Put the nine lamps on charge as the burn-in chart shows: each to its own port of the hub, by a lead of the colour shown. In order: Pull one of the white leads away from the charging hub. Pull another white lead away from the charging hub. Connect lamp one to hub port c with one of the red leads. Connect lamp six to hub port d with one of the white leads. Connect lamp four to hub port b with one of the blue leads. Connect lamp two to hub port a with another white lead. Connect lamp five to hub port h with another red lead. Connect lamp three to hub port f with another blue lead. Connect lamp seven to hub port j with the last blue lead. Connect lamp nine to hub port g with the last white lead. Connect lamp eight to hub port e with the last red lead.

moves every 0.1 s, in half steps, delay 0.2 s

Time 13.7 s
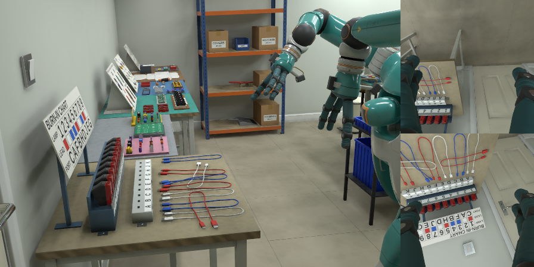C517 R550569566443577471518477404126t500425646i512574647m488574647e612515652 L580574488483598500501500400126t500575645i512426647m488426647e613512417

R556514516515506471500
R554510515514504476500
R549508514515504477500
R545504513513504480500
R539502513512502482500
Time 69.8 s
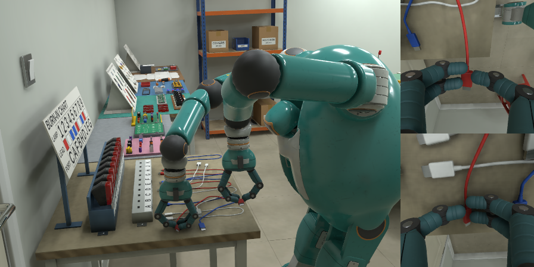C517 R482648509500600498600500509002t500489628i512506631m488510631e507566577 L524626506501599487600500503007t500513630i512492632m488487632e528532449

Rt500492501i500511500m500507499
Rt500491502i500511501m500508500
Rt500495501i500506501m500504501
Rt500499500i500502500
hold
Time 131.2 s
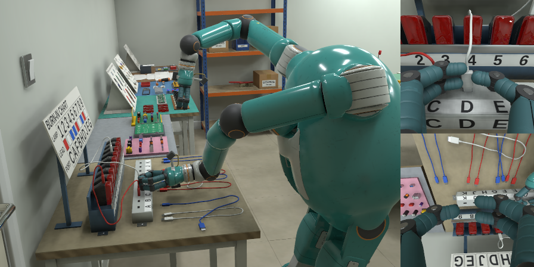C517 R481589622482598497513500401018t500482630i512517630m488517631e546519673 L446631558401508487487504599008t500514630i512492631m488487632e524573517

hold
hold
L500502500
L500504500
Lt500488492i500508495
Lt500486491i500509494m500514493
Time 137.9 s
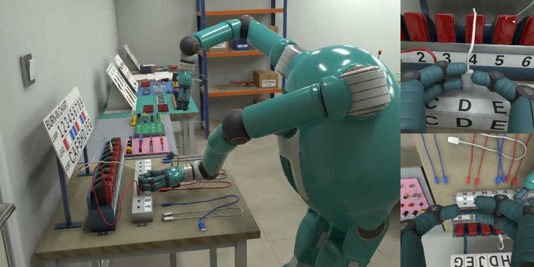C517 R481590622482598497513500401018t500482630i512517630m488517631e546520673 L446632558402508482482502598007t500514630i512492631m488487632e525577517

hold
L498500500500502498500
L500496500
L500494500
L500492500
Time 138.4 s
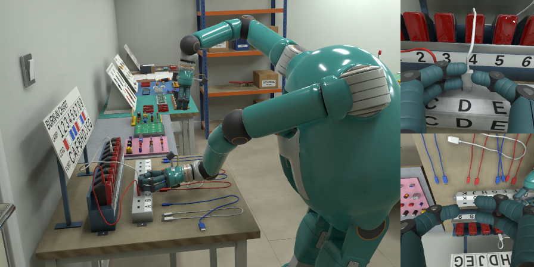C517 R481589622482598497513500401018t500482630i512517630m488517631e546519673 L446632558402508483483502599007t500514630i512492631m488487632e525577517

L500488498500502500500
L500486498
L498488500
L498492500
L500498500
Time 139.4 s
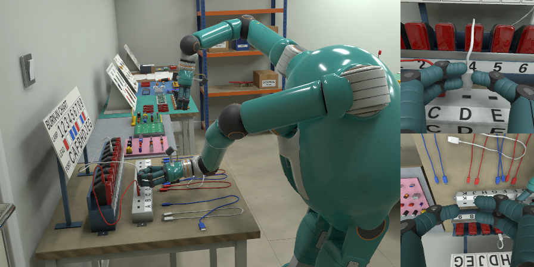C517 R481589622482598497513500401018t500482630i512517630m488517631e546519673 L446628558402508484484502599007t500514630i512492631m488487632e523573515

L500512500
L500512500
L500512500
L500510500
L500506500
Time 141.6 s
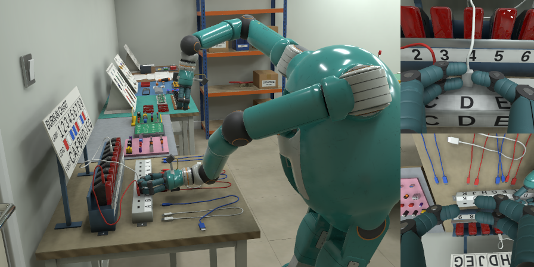C517 R481589622482598497513500401018t500482630i512517630m488517631e546519673 L446634558401507488488503599007t500514630i512492631m488487632e525578515

hold
hold
L500510500t500487491i500509494m500513493
L500504500t500494495i500501497m500506496
L502502500t500503499i500492499m500497498
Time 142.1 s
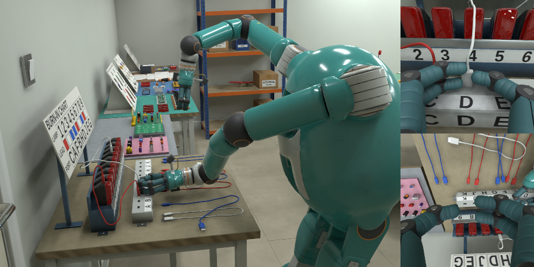C517 R481590622482598497513500401018t500482630i512517630m488517631e546519673 L446634558401507486486503599007t500514630i512492631m488487632e525579516

L504502501t500507501i500489500m500494499
L510500501t500508501i500489501m500494499
L516494502t500505500i500491501m500495500
L530488504i500497501m500498501
L544486504t500499500i500500501
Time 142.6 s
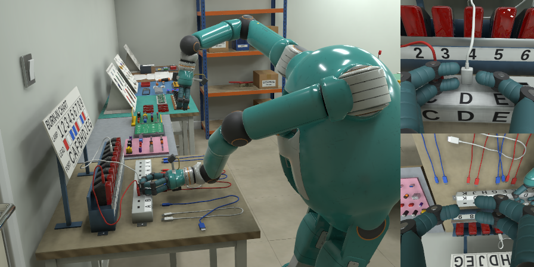C517 R481589622482598497513500401018t500482630i512517630m488517631e546520673 L447634558401508486486503599020t500519630i512483630m488482630e525578516

L547474494506498497500t500499500i500502500
L547460482513496494500
L547444466523496491500
L547434452534492486500
L543434445542490485500m500500499
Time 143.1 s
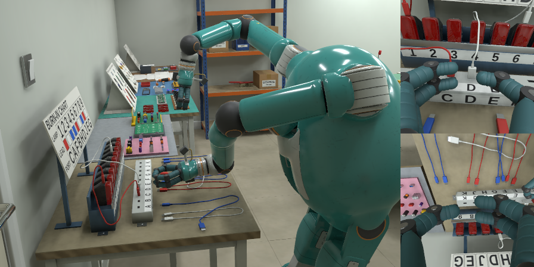C517 R481589622482598497513500401018t500482630i512517630m488517631e546519673 L460626557402513485485497599023t500520629i512481631m488480631e520570511

L539444447546486484500
L535458450550482484500
L528470453556478485500
L524478455565472484500
L524480453573464483500
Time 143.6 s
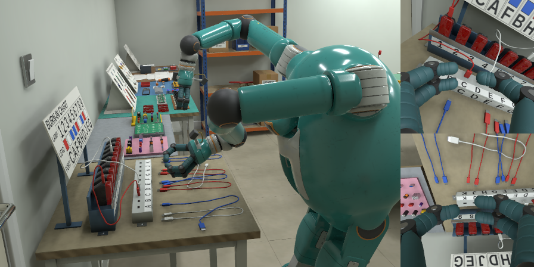C517 R481589622482598497513500401018t500482630i512517630m488517631e546519673 L471611543407533484471459586022t500520629i512481631m488481630e515557488

L522480454579456484500
L520480454583448483500
L518482456585438483500
L516486458583430485500
R500502498 L516488458579424484500e517512464
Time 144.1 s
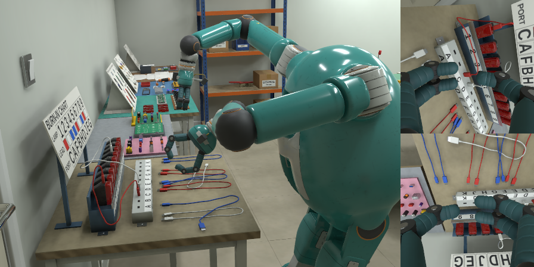C517 R481589622482598497513500401018t500482630i512517630m488517631e546519673 L477606531420557484441425530022t500520629i512481631m488480630e519565466

R499502494500500498500 L517490460575418484500e507458465
R494502483 L515490466569414485500e502434468
R492508471500500498500 L516494470562412486500e504440472
R492512457501500496500 L516498474554410487500e505462478
R489512446501500496500 L515500476550410486500e506484483
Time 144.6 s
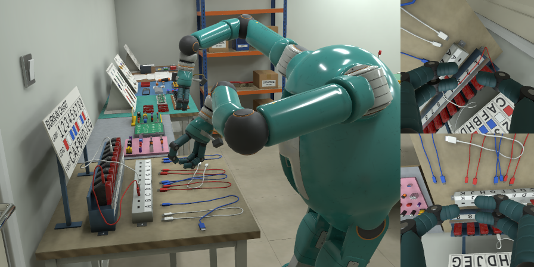C517 R480590619483599497513500401018t500482630i512517630m488517631e544519672 L483603519445582485452454425022t500520629i512481631m488480630e524563455

R486514438501500496500 L517508480546406488500e506490487
R485516429501500494500 L519518480542400487500e506500489
R482514423501500494500 L516522484536396489500e505500493
R481518417501500494500 L518532484532392488500e505516495
R481520415501500496500 L518534486526394489500e505510495
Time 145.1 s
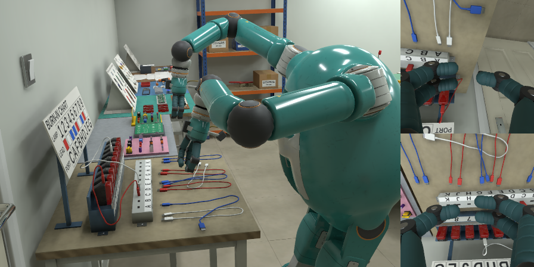C517 R477593605487599498513500401018t500482630i512517630m488517631e531517662 L487605514467593485524493403022t500520629i512481631m488480630e525557450

R481522413501500494500 L518538486519400490500e505512495
R481518415501500494500 L516538488513410494500
R483518417501500496500 L516544488509422493500
R482516421499500496500 L513542490505436495500
R484518425499500496500 L511544491503448494500
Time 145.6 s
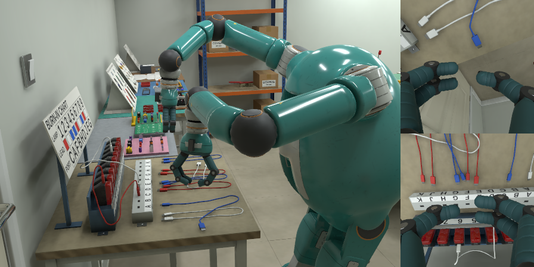C517 R472599579494600500513501401018t500482630i512517630m488517631e515517642 L493616510492599487596504471022t500520629i512481631m488480630e527561448

R487516432501500496500e472512434 L511552491503456496500
R488514440501500496500e480510439 L511556491500462498500
R488510452e484512452 L509550491500472498500
R491506464498500498500e491510464 L505538495500482498500
R496508481e494508481 L504526499
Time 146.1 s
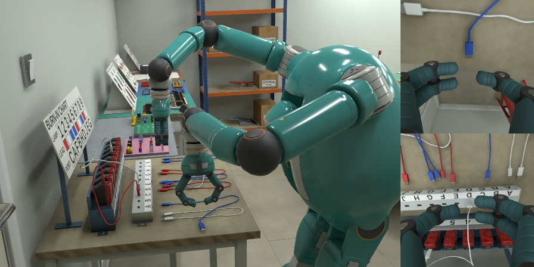C517 R468603560498600500513500401018t500482630i512517630m488517631e506522623 L496630507502599487599500516022t500520629i512481631m488480630e529571448

R499500494500500500500e499502496
R500500500
hold
hold
hold
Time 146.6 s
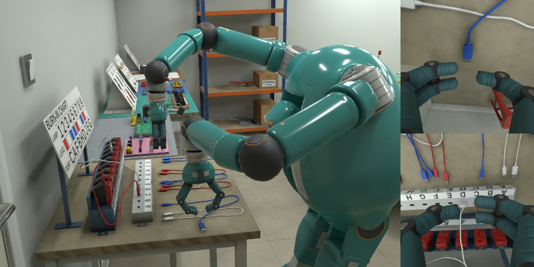C517 R467604557499600500513500401018t500482630i512517630m488517631e505523618 L497634507503599488598499521022t500520629i512481631m488480630e530575448

hold
L500498500
hold
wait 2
L499522508
L498544518500502502500
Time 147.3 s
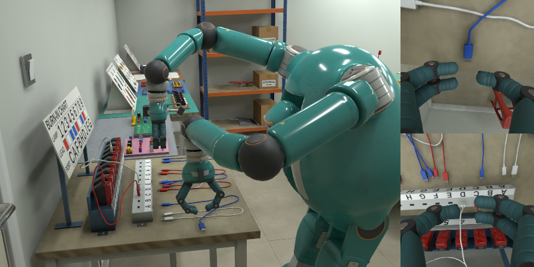C517 R467604557499600500513500401018t500482630i512517630m488517631e505523618 L497634507503599488598499521022t500520629i512481631m488480630e530574448

L499552520
L498546516502502502500
L499536508
L500524502
L500514500
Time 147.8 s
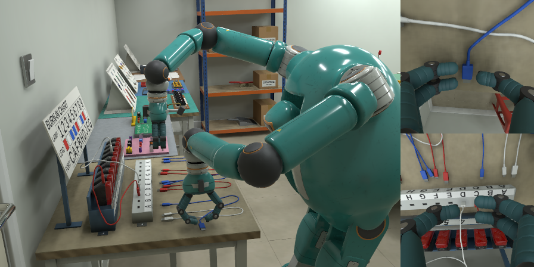C517 R467604557499600500513500401018t500482630i512517630m488517631e505523618 L497645511502599488598500520022t500520629i512481631m488480630e530580451

L500510500
hold
L502504500i500499501
hold
Li500499502
Lt500496501i500503502m500504501
L502504500t500496500
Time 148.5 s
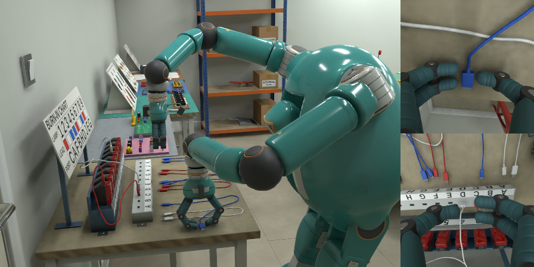C517 R467604557499600500513500401018t500482630i512517630m488517631e505523618 L496647511502599489598501520022t500520629i512481629m488480630e531582452

Lt500496500i500504501m500505500
Lt500497500i500504501m500506500
Lt500497500i500504501m500506500
Lt500502500i500504501m500500499
Li500504501m500499499
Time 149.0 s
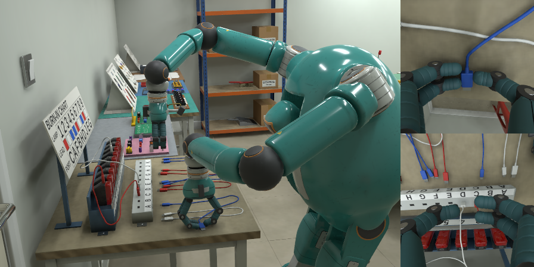C517 R467604557499600500513500401018t500482630i512517630m488517631e505523618 L496647511501599489598501520013t500515629i512486629m488486631e531582452

Li500504501
hold
Li500504501
hold
Li500504501
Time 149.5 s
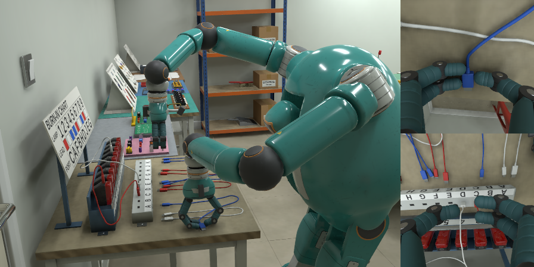C517 R467604557499600500513500401018t500482630i512517630m488517631e505523618 L496647511501599489598501520012t500517629i512490629m488485631e531582452

Li500504501
Lt500494498i500502499m500504498
Lt500488495i500506497m500508496
Lt500485491i500509494m500512494
L500498500t500486492i500510495
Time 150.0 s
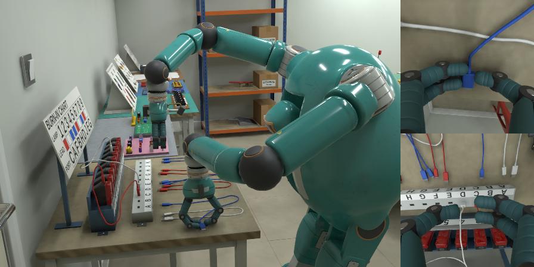C517 R467604557499600500513500401018t500482630i512517630m488517631e505523618 L496647511501599489598501520009t500516629i512493629m488487630e531582452

L498486500
L494466497i500510495
L495452495m500512495e491468493
R500508498 L495446493
R501518494 L493446491498502498500
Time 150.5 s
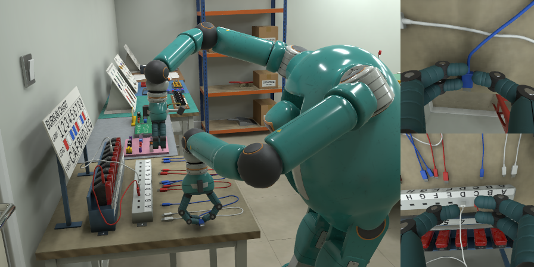C517 R467604557498600500513500401018t500482630i512517630m488517631e505523618 L496642510502599489598501520007t500515629i512493630m488487630e530580451

R502532488 L491456489500512498500
R502544482 L489466489500526500500t500485491i500511494m500512494
R503554478 L490472487500540500500
R503560476e491528473 L490476487500550500500
R503564476 L491484489500548500500
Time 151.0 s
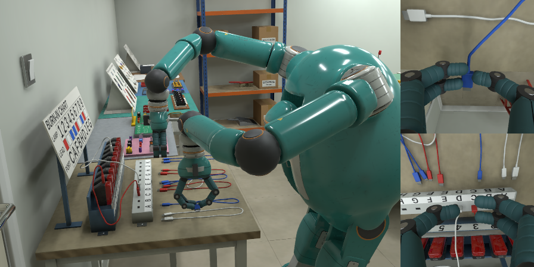C517 R467612554499600500513500401018t500482630i512517630m488517631e503527616 L493630508500599488600501506007t500515630i512493630m488487631e529572449

R503562476 L493490491500538500500
R505564476 L497496496500522498500
R503558478
R502546482
R504536486500500502500 L500500500500500500500
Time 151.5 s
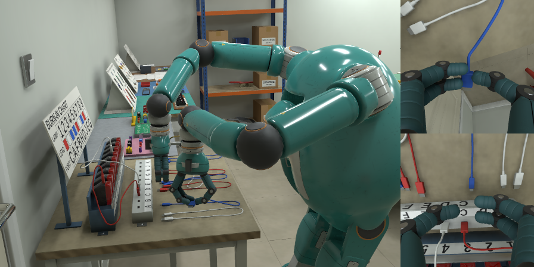C517 R468627548499600500513500401018t500482630i512517630m488517631e501537608 L492627505497599489596500473007t500514630i512493630m488487631e529568446

R501520492e500506488
hold
hold
hold
R510522503500504500500
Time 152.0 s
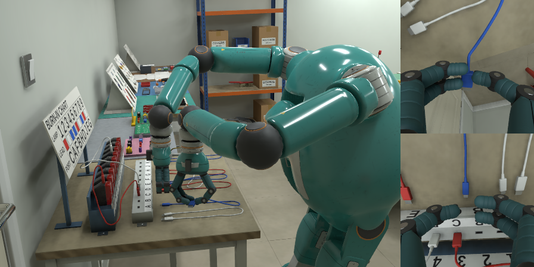C517 R469635545498600500513500401018t500482630i512517630m488517631e500541604 L492627505497599489596500472007t500514630i512493630m488487631e529568446

R518546504500506500500
R518554504500506498500
R514544504500506500500
R508534503500504500500
R502524500
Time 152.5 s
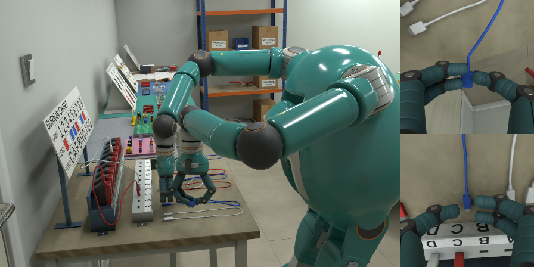C517 R472643545499600500510500400018t500482630i512517630m488517631e500546604 L492627505497599489596500472007t500514630i512493630m488487631e529568446

R500516500
R500510500
hold
R500502500
hold
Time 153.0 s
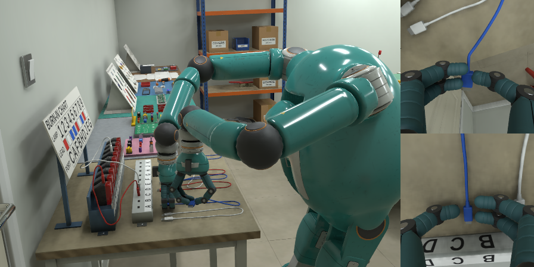C517 R473649546499600500508500400018t500482630i512517630m488517631e500550603 L492627505497599489596500472007t500514630i512493630m488487631e529568446

hold
R500504500t500505500i500495500m500495500
hold
Rm500495500
Rt500503500i500496500m500495500
Rt500498500i500496500m500498500
Ri500496501m500501500
Ri500496501m500501500
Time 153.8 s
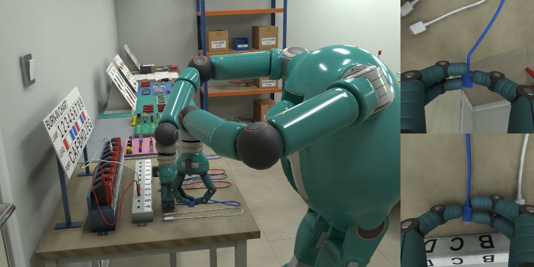C517 R473649545498600500508500400009t500487629i512512630m488512631e500550603 L492627505497599489596500472007t500514630i512493630m488487631e529568446

Ri500496501
Ri500495500
Rt500506498i500497498m500496498
Rt500511495i500494496m500491496
Rt500515492i500491494m500488494
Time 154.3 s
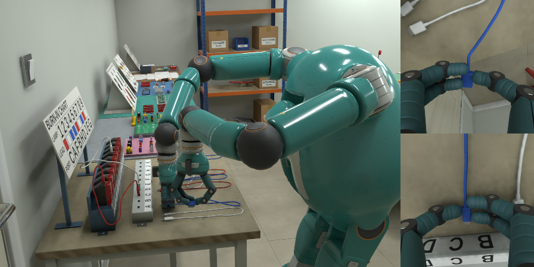C517 R473649545499600500508500400008t500484629i512507630m488512631e500550603 L492627505497599489596500472007t500514630i512493630m488487631e529568446

hold
Rm500489494
Rt500513492
R500496500i500490494m500488494e500492498
R500488500e500484500 L500498500500502500500
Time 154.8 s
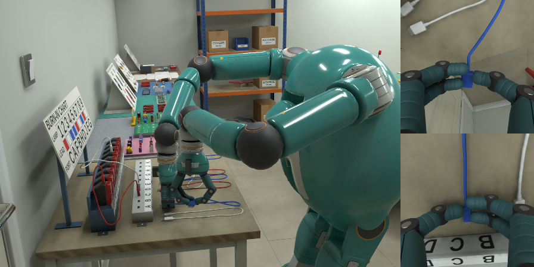C517 R473649546498600500508500400004t500487629i512506630m488511630e500550603 L492627505497599489596500472007t500514630i512493630m488487631e529568446

R500468502500498500500e499474508 L498488502500508500500
R501450504500496500500e502466516 L496474503500516500500
R499428508500496500500e503452523 L493454507500526502500
R499414510500494500500e507444527 L489440509500536502500
R500412514500494498500e509446527 L489440511500538498500
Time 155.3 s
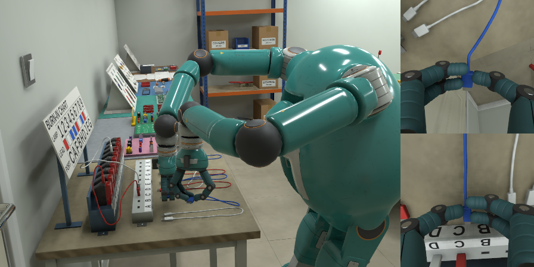C517 R473641546498600500510500400004t500487629i512507630m488511630e500545604 L491622506495599489593500464007t500514630i512493630m488487631e529566446

R498406514e512444530 L484436512500538498500
R500410518500498498500e512446530 L484440514500538500500
R501408522e516448532 L486440516500540500500
R500404528500500500500e519448537 L484436518498540500500
R502400533e523446539 L481434520500540500500
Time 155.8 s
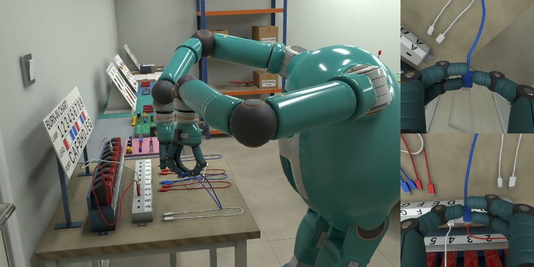C517 R472616551499600500513500401004t500487629i512507630m488511630e502529612 L487606509491599491574501433007t500514630i512493630m488487631e526556448

R504410533e521458537 L484442518500538498500
R502414531e524460533 L482444516500536500500
R503428527e521466525 L486454514500530500500
R503450521e516478518 L491468511500522500500e497470510
R500476512 L495484507e499478504
